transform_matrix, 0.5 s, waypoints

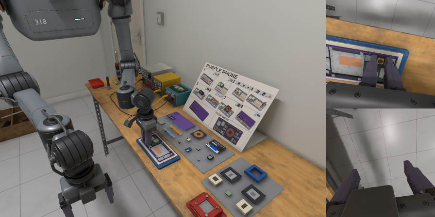R 598 -103 99, 0 0 -100, 0 -100 0, 94. L 363 190 33, 0 0 -100, -100 -2 0, 18. Base. Camera 973 -103 603, -73 45 -52, 53 85 -1
right matrix: 1.000 0.000 0.000 0.598 0.000 -1.000 0.000 -0.103 0.000 0.000 -1.000 0.099; gripper: 0.094
left matrix: 0.015 -1.000 -0.001 0.363 -1.000 -0.015 -0.002 0.190 0.002 0.001 -1.000 0.033; gripper: 0.018
base: 0.000 0.000 0.000

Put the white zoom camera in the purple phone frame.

left matrix: 0.025 -1.000 0.001 0.389 -1.000 -0.025 -0.001 0.248 0.001 -0.001 -1.000 0.058; gripper: 0.035
